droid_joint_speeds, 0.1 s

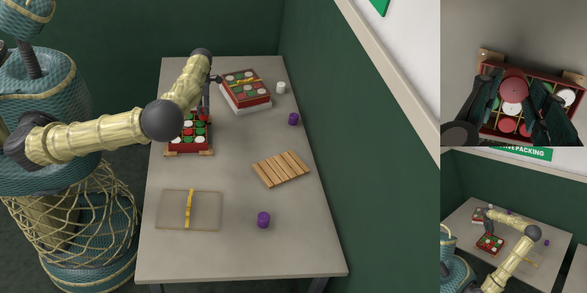R joints 115 14 75 105 -69 -77 -97, 615 147 123, 1 0 -100, 3 -100 0, 40. Torso joints 513. Base. Camera 698 -1057 1098, -1 71 -71, 100 2 1

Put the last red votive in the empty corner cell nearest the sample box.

[0.00, -0.14, 0.04, -0.02, 0.06, 0.05, 0.00, 0.74, 0.003, 0.000, 0.000, 0.00]
